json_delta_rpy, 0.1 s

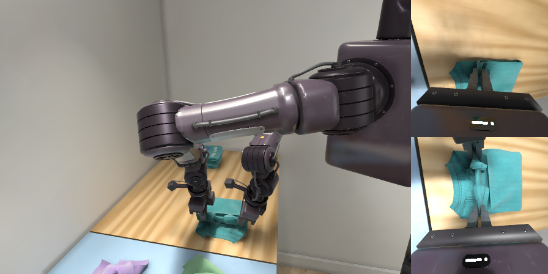R 372 100 46, 44 -8 -89, 47 -83 31, 6. L 485 164 45, 16 -27 -95, 48 -82 32, 7. Base. Camera -87 700 610, 67 -66 -34, -71 -71 -3

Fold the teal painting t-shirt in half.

{"right": {"rotation": {"roll": 0.2, "pitch": 0.1, "yaw": 0.0}}, "left": {"position": {"x": 0.1, "y": -0.2, "z": 0.6}, "rotation": {"roll": 0.2, "pitch": 0.1, "yaw": 0.0}}}
